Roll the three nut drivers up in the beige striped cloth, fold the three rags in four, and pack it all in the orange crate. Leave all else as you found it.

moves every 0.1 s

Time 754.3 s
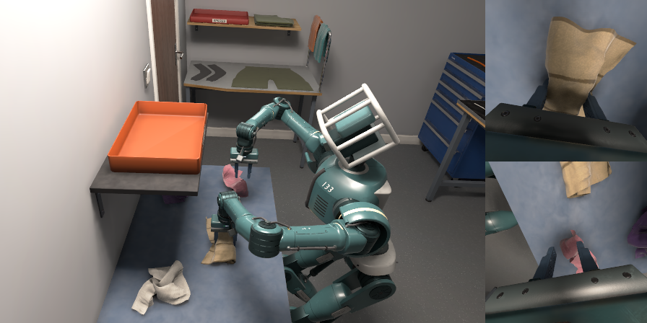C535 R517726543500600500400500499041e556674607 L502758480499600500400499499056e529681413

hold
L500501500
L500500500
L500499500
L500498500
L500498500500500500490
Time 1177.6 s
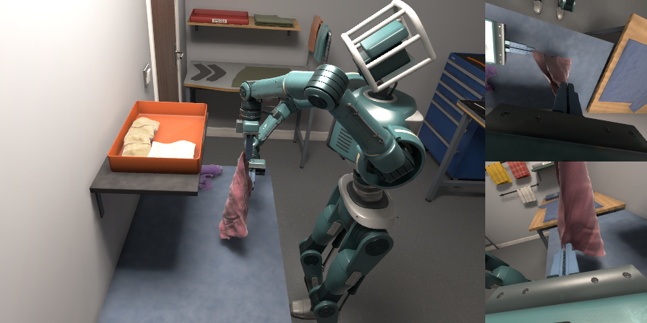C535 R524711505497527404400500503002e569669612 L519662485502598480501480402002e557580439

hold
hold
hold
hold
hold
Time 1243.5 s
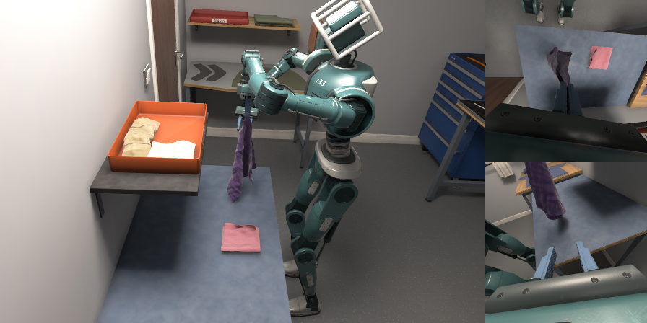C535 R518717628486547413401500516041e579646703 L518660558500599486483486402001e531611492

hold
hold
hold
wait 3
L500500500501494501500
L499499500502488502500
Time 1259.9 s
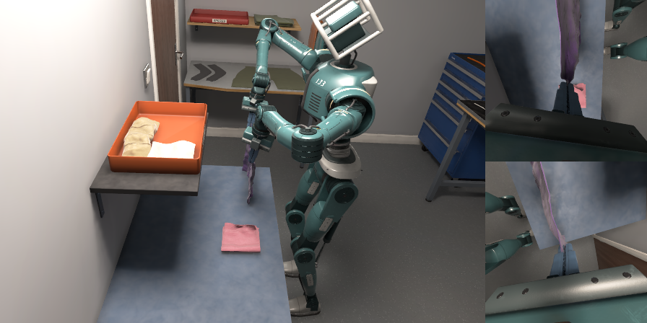C535 R523696596484598488401484501002e540604668 L523695529484598510593519468001e555629453

R490519498500500503500 L490519498500500503500
R486516499500500504500 L486516499500499504500
R484514500500500504500e494516500 L485515500500499504500
R484514501500501504500e494522502 L484515500500500504500e495504504
R484515501500501504500 L484514500500500504500e494504504
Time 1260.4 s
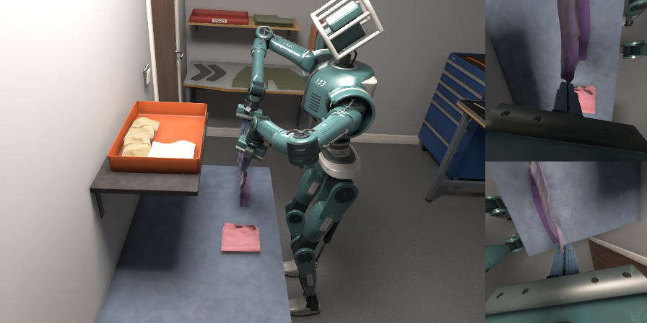C535 R515705596477597488403477502002e536613667 L515704529477597510592525469001e553633454

R483515500500500505500 L484514499500500504500e494505504
R484515499500500504500 L484515499500499504500
R485514499500500504500 L484515500500499504500
R484514500500500504500e496517500 L485515500500500504500
R484515500499501504500e497522502 L485515499500500504500
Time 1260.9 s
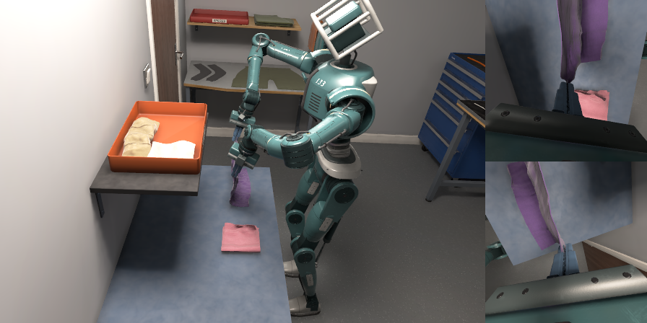C535 R506714595470595488405470502002e533621665 L507712528470595510590532470001e550636457

R484514500499501504500e498519502 L484514499500500504500
R484514500500500504500e497513498 L484515500500500504500
R482514500500500503500 L483515500
R481515500 L482515499500500502500
R480516500500500501500 L481515499
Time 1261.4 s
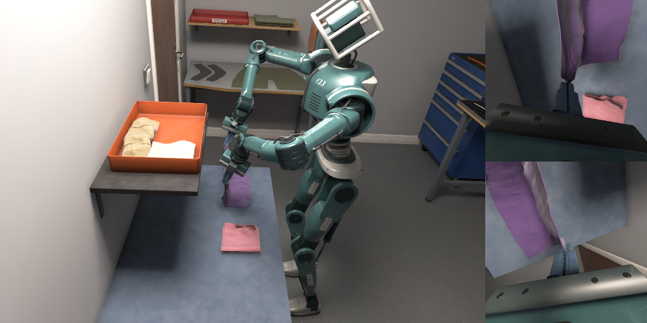C535 R496722596466593488406466503002e531629663 L497721528465593510588536470001e547641460

R480515499 L480515499
R480515499500500501500 L480514500500499501500
R480514499 L481515500
R481514500500500501500 L481515499499500501500
R480514500500500502500 L481515499e491505512
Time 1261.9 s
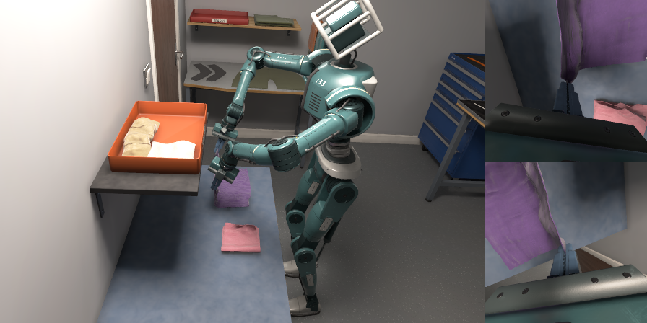C535 R485731595465593488407465503002e529635659 L486729528464593509588537470001e543645466

R480515500 L480514499500500501500e492504511
R481515500e499519494 L480514500500500502500
R481515500500500501500 L481516500
R481514500 L482514499
R488508499 L489508499
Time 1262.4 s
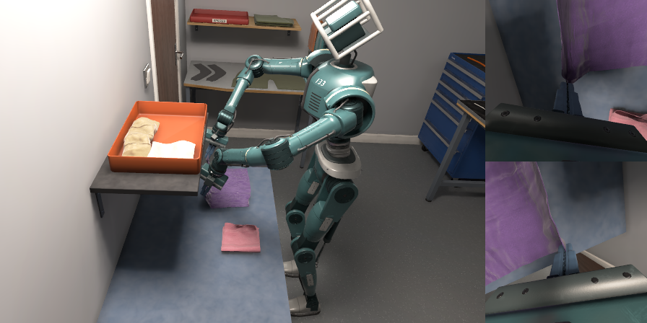C535 R475739595464592488407464503002e528643654 L476737528463592509588538470001e539649472

R497502500500500501500
L500499500500500501500
hold
hold
hold
R506497501 L506497501500501500500
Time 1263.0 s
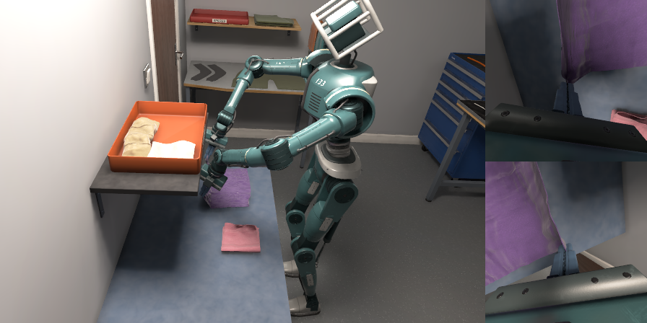C535 R475739595463592488407463503002e527644653 L475737528462592509587539470001e539650473

R512494503 L512494503
R514493504 L514492503499502500500
R514493503 L514493503499502500500
R515495503 L515496503499502500500
R516498503 L516498504499503500500
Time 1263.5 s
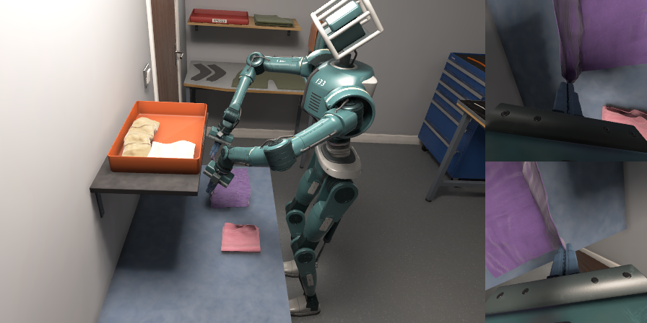C535 R482735597463592488407463503002e529641659 L483734530462592509586539467001e541648469

R516499504 L516499503499503500500e502496496
R516499503 L516499503499503500500
R516499503 L516498504499503500500
R516499503 L516499504499503501500
R517502503 L517502503499502501500
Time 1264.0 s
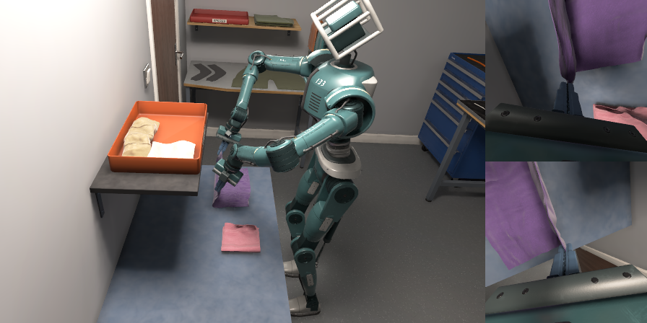C535 R491734599462592488407463503002e531641664 L492733531462592510584539461001e542647467

R517505504e503503505 L517505503499503500500
R517506503e503503505 L517506503499503500500
R517506503e503503505 L518506504499503500500
R518507504 L518506504499503500500
R518507504 L517507503499503500500
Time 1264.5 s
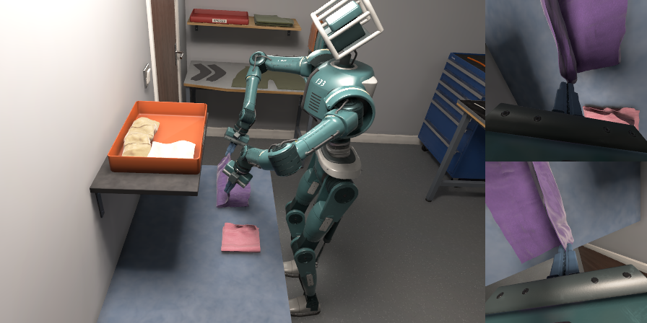C535 R501738600462592488407462503002e533643667 L502736533462592510581538456001e544650465

R516509503 L516509503499502500500e500505502
R514511503 L515511503499502500500
R514512503 L514512503499503500500e504513501
R514512502 L514512503499502500500e508518499
R515512502 L514512503499502501500
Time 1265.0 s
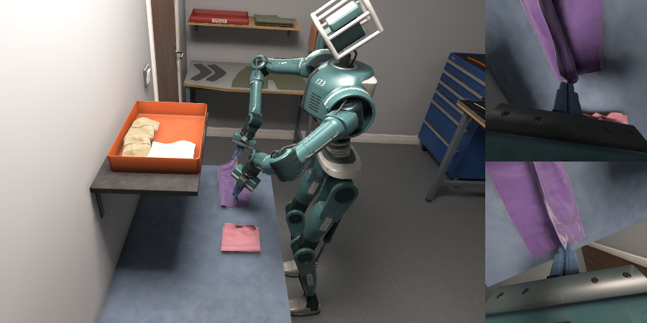C535 R509743602462592488407463503002e536648669 L510742535463592509579537452001e546656465

R514512503 L514512503499502501500
R512513503e507515505 L513512503499502500500
R509513502e509518505 L510512502
R508513502 L509513502500502500500e505512501
R508513502 L508513502e509516500
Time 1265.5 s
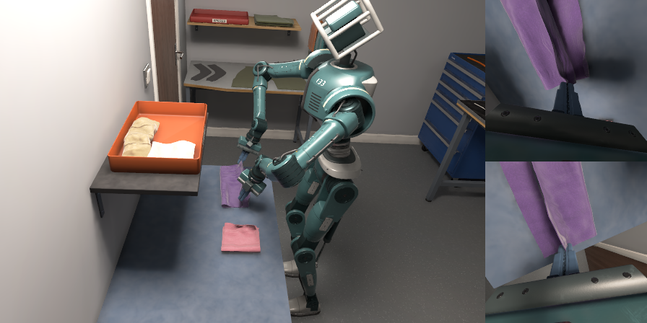C535 R515750603462592488407463503002e539656671 L516749536462592509577537448001e548662466

R508513501 L508513501500501500500
R508512501 L508512501499501500500
R506508501 L505508501
hold
hold
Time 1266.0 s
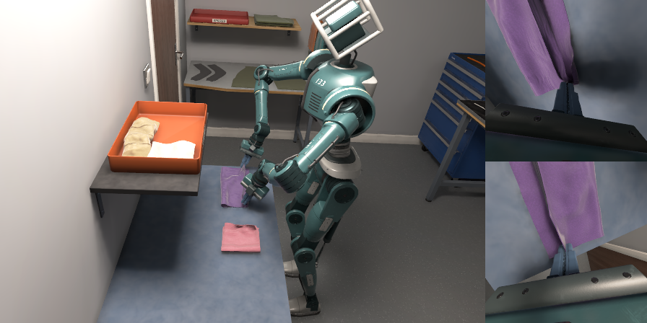C535 R519755604462592488407462503002e541660671 L519754537463592509577536447001e550666467

hold
hold
R504500500500500499500 L505500500500501499500
R507500500500500498500 L511500501
R509500500500500497500 L513500501500500498500
R509500500500500497522 L511500501500500498522
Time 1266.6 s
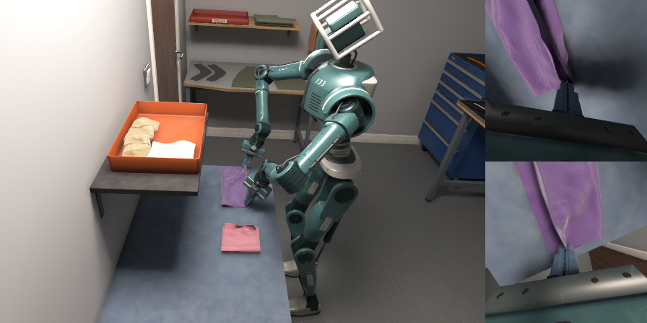C535 R521755604465593488406465503002e541660671 L523754537464593509577535447001e551667466

R505500501 L507500501
hold
hold
hold
hold
R501499500 L501499500500500499500
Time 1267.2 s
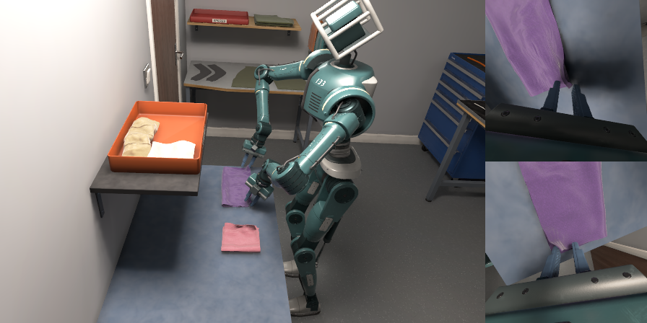C535 R522755604466593488406466503024e541660671 L525754537465593509577534447023e552667466

R507496500500500499500 L506495500500500498500
R513492500500500498500 L511491500500500498500
R514488500500500497500 L511487500500500497500
R511485500500499497500 L508485500500500497500e497490496
R506483500500499497500 L505484500500500497500
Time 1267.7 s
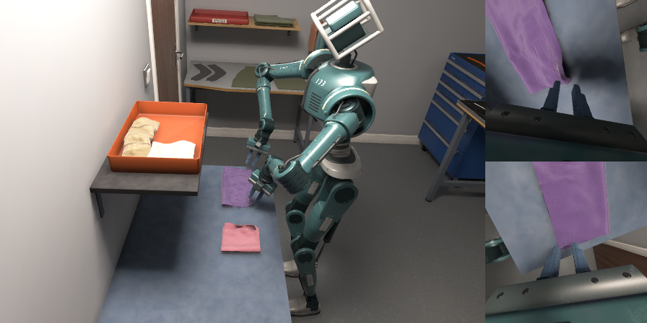C535 R528750604470595488405470503024e542657674 L529749537469595510579531447023e552664464

R504483500500500497500 L503484500500501497500
R502489499500500498500 L502490500
Re497495498
hold
hold
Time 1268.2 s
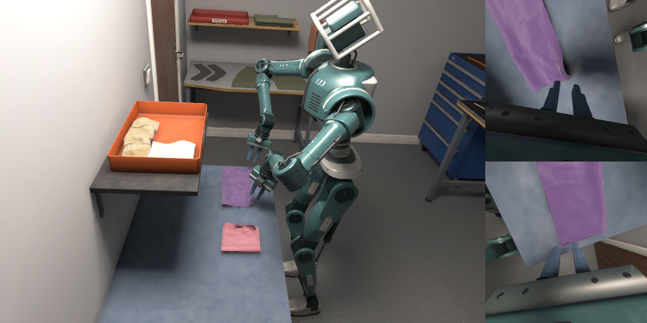C535 R529745604473595488404473502024e541653675 L530744537472596510579529446023e551662463

hold
hold
R498498500501495500500 L500496498498507499500
R497497500502490500500 L500493495496515499503
R496496499502489500500e499494501 L500492493495517499500
R496496499502489500503e502498504 L500493493494517499500
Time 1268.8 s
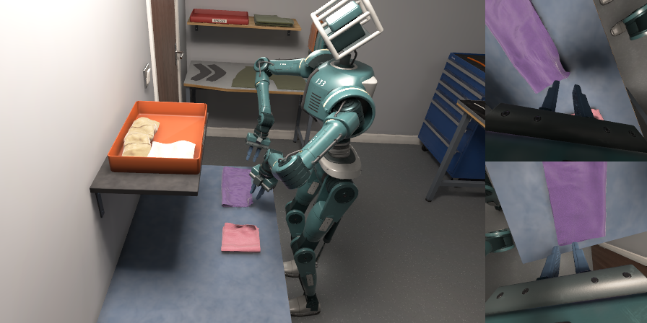C535 R528744604474596487404473490024e540651674 L531742535475596510568525431026e551658462

R496497500502489499500e501497503 L499493494495518499500
R495498500502489499500e498494500 L500493493495518498503
R495498500502489500500e496491498 L499493492494517498500
R495498499501488500500e498494499 L499494492494517499500
R495498499501488500500 L498494492495518499500
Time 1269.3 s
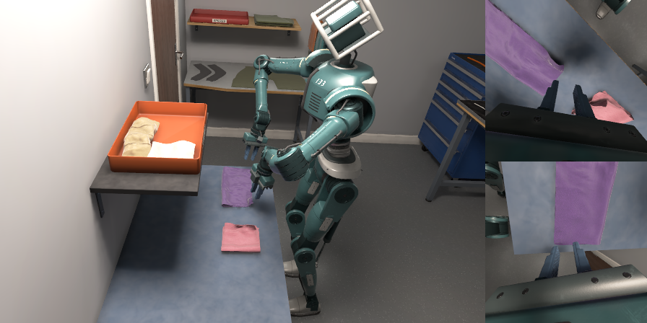C535 R525743603478596485409475469027e539648675 L530738531480598507541515410029e548650461

R495499500502489500500 L498494491495518499503e497485499
R495499500502489499503e498497498 L498495491495517499500e496485501
R495499499502489499500e501501501 L498495491495517499500
R495500500502489500500 L498496491495517499500e500491499
R495500500502489500500 L498496491494518499503e504499496
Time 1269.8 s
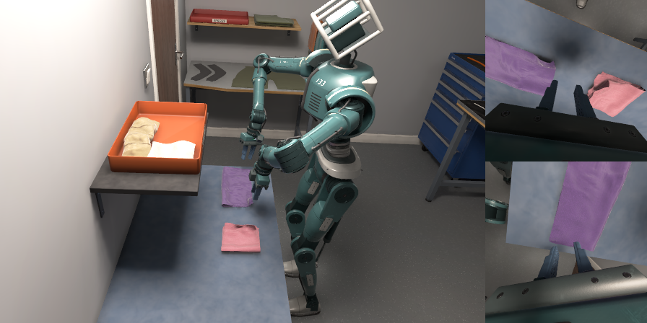C535 R523743603483597484417477449030e539647674 L529735526484599504509506401032e548643460

R495500499502489500500 L497497490494518498500
R495500499502489500500e498498498 L497497490495517498500
R495501500502489499503e499500498 L496497491496517499500e502494496
R495501500502489499500e499500498 L497497491497518499503e507500493
R494500499501489500500 L497497491498518499500e508499493
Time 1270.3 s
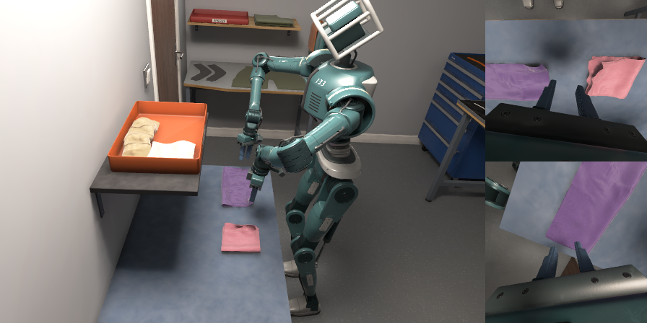C535 R520743603487598484430480431033e537645672 L528733521487599500475497403038e550641458

R495501499501489500500 L497498491498519500500
R495501500502489500500 L496498491498519500500
R495501500502489500500e497500496 L496498491498518499503e509500493
R495502500502489499500e498501497 L496499491498518499500e508502494
R496502500502488499503 L496500491498518499500
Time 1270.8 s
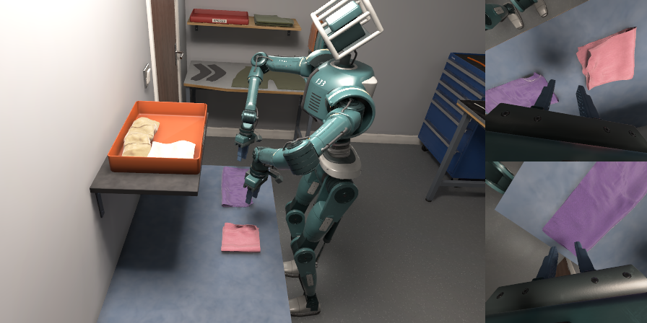C535 R517744603491598485446483417033e535644670 L526733516488599501443494418041e554640454

R495501499502488500500 L495499491498518499500
R495502500502489500500e498502496 L496499491497518499500
R495502500502489500500 L497500491498518499500e506499495
R495502500502489500500 L496500491498518499504
R495501499502489500500 L496500490498519499500e507502495
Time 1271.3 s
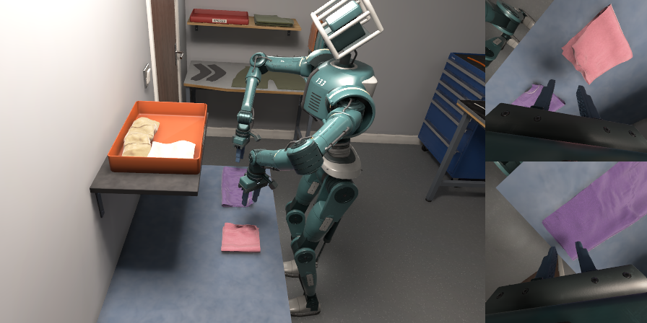C535 R514744603495599487466486407036e534644667 L523732511490600501418493443045e556638452

R495502500502489499503 L495500491498519499500e507504495
R495502500502489499500 L496500491498518499500e504500497
R495501500502489500500 L496500491498518499503
R495501500502489500500 L496501491498518499500
R496502500502489500500 L495501491498518500500
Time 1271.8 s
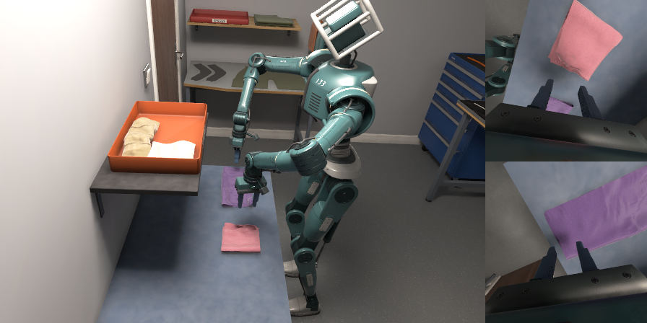C535 R512745603498599490487490401039e532643663 L521732506493600501403493475048e558638451

R495503500502489500500 L495501491498518500500
R495502500501490500500 L496501492498517499500e503502498
R498501500501494499500 L498501495498511499500e503504498
Le502504499
R500500500500499500500
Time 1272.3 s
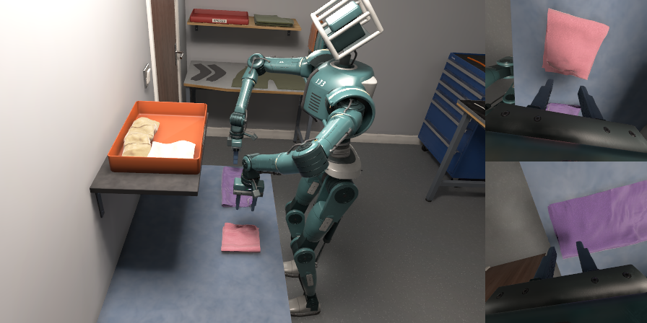C535 R510746603500600492501492400039e530643661 L519733503493600500400493499048e559639450

L500500500
hold
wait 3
R500500501 B500501500
R500500502 B501502500
R501500503 B501503500
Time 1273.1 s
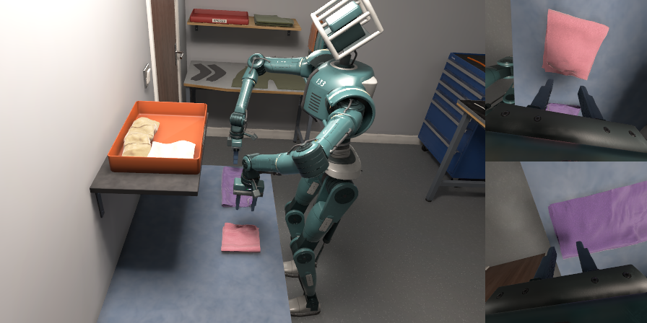C535 R510746603500600492501492400039e531643661 L519733502493600499400493499048e559639450

R501500504 B501504500
R501500505 B501505500
R501500505 B501506500
R502500506 B502506500
R502500508 B502507500
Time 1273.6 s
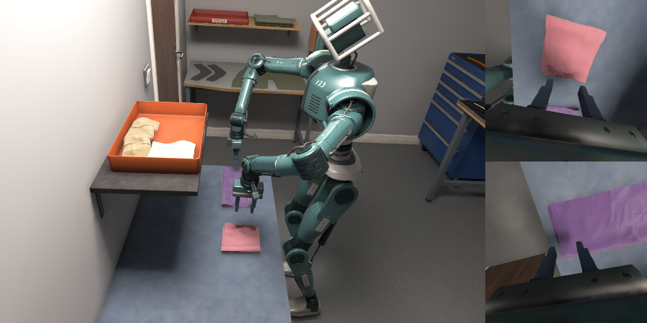C535 R510746603500600492502492400039e531643661 L518733500493600500400493499048e558639447

R502500509 B502508500
R503500509 B503509500
R503500509 B503510500
R502500510 B503511500
R502500511 B503512499
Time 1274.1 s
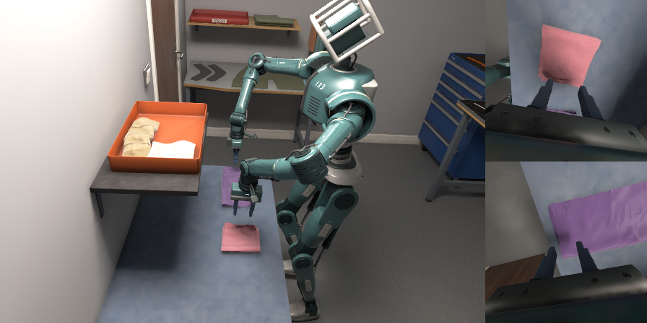C535 R510746603500600492501492400039e532642660 L517733494493600499400493499048e557639442

R503500512 B503512499
R503500512 B503512500
R503500513 B504513500
R504500514 B504514500
R504500514 B504515500
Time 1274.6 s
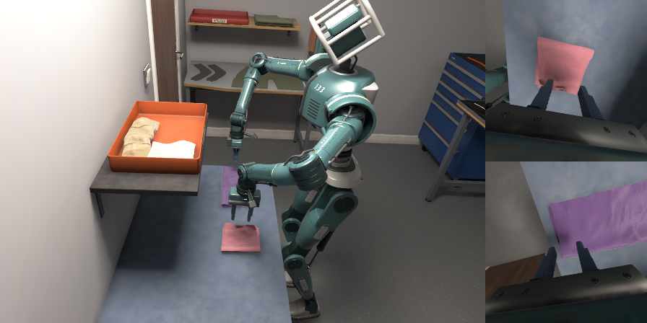C535 R510746603500600492501492400039e534641658 L515733488493600499400493499048e555639435

R504500514 B504515500
R504500515 B504515500
R504500515e507494510 B504515500
R504500515 B504515500
R504500515 B504516499
